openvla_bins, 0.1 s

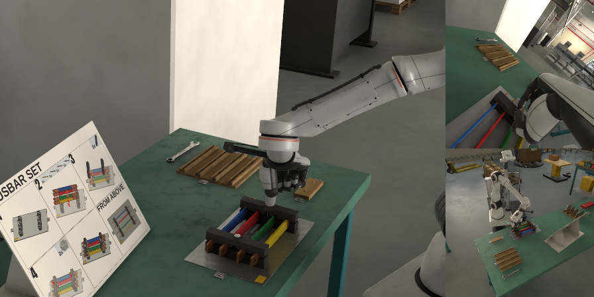R 121 137 1786, -4 88 47, 24 -44 86, 0, tips 24 52 154, 26 80 157, 9 63 96, -14 58 85, -31 57 77. Base. Camera 1772, 4 -91 -41

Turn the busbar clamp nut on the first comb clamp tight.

128 128 127 127 169 147 0 128 130 128 128 127 128 128 128 127 128 128 128 128 128 127 128 128 128
